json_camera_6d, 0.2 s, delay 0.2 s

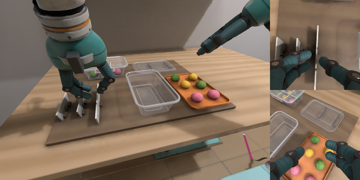R 197 -116 309, -47 38 79, 65 -45 61, 37, tips 0 -27 146, 12 26 147, -12 26 147. L -103 0 280, -8 58 81, 97 -13 19, 13, tips 0 16 146, 12 -14 147, -12 -14 147. Base. Head -14 36. Camera 232, 0 -81 -59
{"right": {"position": [0.197, -0.116, 0.309], "rotation": [-0.591, -0.806, 0.037, 0.654, -0.451, 0.608], "gripper": 0.037, "thumb": [0.000, -0.027, 0.146], "index": [0.012, 0.026, 0.147], "middle": [-0.012, 0.026, 0.147]}, "left": {"position": [-0.103, 0.000, 0.280], "rotation": [-0.215, -0.806, 0.552, 0.974, -0.132, 0.186], "gripper": 0.013, "thumb": [0.000, 0.016, 0.146], "index": [0.012, -0.014, 0.147], "middle": [-0.012, -0.014, 0.147]}, "base": [0.000, 0.000, 0.000], "head": [-0.249, 0.630]}

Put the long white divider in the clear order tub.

{"right": {"position": [0.197, -0.116, 0.310], "rotation": [-0.591, -0.806, 0.037, 0.654, -0.451, 0.608], "gripper": 0.037, "thumb": [0.000, -0.027, 0.146], "index": [0.012, 0.027, 0.146], "middle": [-0.012, 0.027, 0.146]}, "left": {"position": [-0.100, 0.016, 0.295], "rotation": [-0.218, -0.804, 0.553, 0.974, -0.139, 0.181], "gripper": 0.013, "thumb": [0.000, 0.016, 0.145], "index": [0.012, -0.014, 0.146], "middle": [-0.012, -0.014, 0.146]}, "base": [0.000, 0.000, 0.000], "head": [-0.250, 0.627]}
